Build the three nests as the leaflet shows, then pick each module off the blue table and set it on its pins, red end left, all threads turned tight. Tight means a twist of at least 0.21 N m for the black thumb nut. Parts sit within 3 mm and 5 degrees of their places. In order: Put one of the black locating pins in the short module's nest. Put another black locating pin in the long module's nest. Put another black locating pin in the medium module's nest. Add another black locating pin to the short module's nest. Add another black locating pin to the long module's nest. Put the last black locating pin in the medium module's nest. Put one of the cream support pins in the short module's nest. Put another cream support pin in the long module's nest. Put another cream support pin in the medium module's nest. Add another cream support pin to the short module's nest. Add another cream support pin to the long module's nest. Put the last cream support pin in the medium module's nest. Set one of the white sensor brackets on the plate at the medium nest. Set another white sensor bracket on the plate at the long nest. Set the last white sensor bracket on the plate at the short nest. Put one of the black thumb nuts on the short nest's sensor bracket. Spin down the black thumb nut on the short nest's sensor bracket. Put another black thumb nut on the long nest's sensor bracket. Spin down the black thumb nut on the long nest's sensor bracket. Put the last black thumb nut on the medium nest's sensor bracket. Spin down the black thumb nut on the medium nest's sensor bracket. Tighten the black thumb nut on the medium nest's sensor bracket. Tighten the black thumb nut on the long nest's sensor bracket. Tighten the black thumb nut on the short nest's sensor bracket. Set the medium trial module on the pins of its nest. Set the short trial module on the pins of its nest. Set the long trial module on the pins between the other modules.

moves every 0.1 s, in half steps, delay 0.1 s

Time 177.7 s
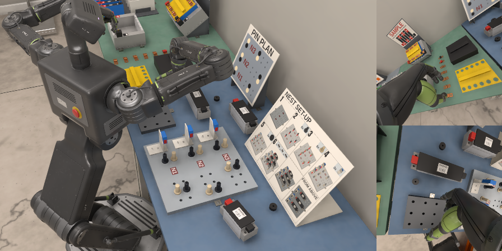C543 R479761591434575499575565488070t515488623i515603625m506543574r490540566l478539559e528687529 L404736669501600500414500448034t515477624i524428625m506429625r490460566l479461559e318706624

R564478509503488449500e486484518
R556474510504492455500e488488516
R548470512504494459500e488488516
R542470510503496463500e490490514
R536470509504498469500e491494511
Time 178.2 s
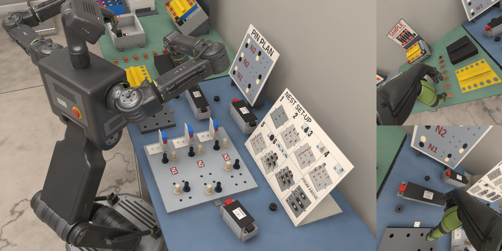C543 R498757594475597495597525498070t515488623i515603625m506543574r490540566l478539559e525683533 L404736669500600500414500448034t515477624i524428625m506429625r490460566l479461559e318706624

R529474508504498473500e493496509
R523476505505498479500
R516480502504500485500
R510486501503500490500
R504492499501500494500
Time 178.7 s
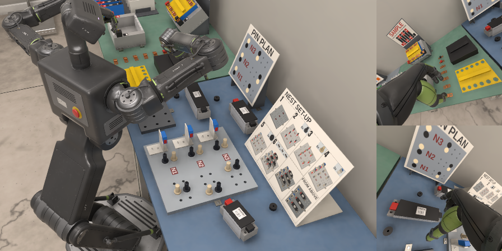C543 R506751597497600499600503500070t515488623i515603625m506543574r490540566l478539559e523681535 L404736669500600500414500448034t515477624i524428625m506429625r490460566l479461559e318706624

hold
R502498498
hold
hold
hold
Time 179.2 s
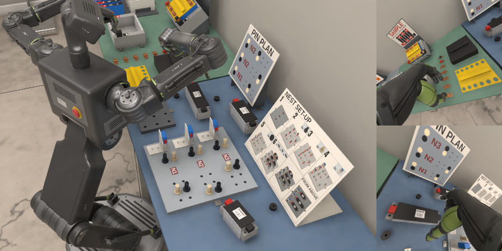C543 R507750597500600499600500500070t515488623i515603625m506543574r490540566l478539559e522680536 L404736669500600500414500448034t515477624i524428625m506429625r490460566l479461559e318706624

hold
hold
R501500496
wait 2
R504500499t501502501i500498501
R508504501t501511502i500488501
R513508504t500511501
